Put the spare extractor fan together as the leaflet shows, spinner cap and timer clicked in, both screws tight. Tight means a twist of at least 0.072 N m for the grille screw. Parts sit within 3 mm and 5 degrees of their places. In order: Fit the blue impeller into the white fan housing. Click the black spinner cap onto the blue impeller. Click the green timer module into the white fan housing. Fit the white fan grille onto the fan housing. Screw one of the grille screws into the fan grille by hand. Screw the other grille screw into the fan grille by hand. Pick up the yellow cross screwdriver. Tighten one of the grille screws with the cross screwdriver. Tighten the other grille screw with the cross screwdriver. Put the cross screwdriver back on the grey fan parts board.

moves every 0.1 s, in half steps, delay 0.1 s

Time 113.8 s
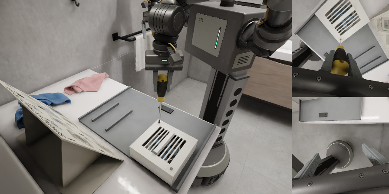C536 R513565478504590457408521534110e492504568 L515577366499600499402500521031e575492351

L506506498502626499500
L505506496502628499500e502510489
L505506496503626498500
L503506498502626499500
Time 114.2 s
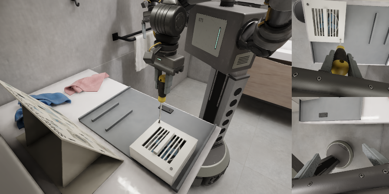C536 R513565478504590457408521535110e492503568 L516577366499600499451500587031e576492350

L503506498502626499500e498506497
L500508497500628497500
L500508497500630497500e495508496
L499508496503628498500e495508496
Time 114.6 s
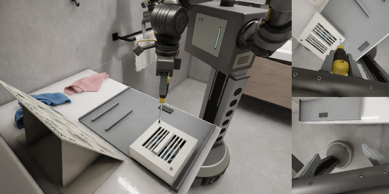C536 R514565478504590457408521535110e492503568 L516577365499600499534501594031e576492350

L499508496503626498500
L500506497503618498500e497502502
L500498500502580499500
L503492500500530497500
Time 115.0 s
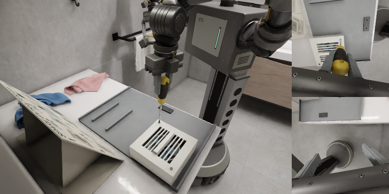C536 R514565478504590457408521535110e493504568 L515577364499600500592501540031e576492350

L504490502500462497500
L505492504502410499500
L502498503500382500500
L501500502500376500500
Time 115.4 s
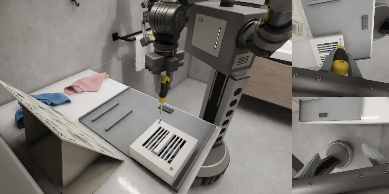C536 R513565478504590457408521534110e493504568 L516576365500600501574500567031e576494349

L502502503499374498500e497510492
L501500504499376498500e500496503
L499498506500376500500
L499498506498376501500e498500501
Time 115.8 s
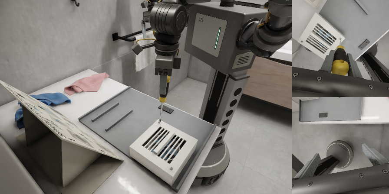C536 R513565478504590457408521535110e492504568 L516576365500600500497500600031e575495348

L500500503500376500500e499494506
L498500504500376500500
L497498502500376500500e495500504
L497498502499376498500e495496506
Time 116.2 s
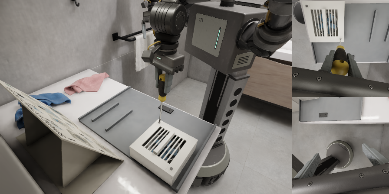C536 R513565478504590457408521535110e493504568 L516576366499600500423499564031e575495348

L496500501500374500500
L496500501500376500500e495498504
L496500498500376500500e496496505
L496498498500376500500
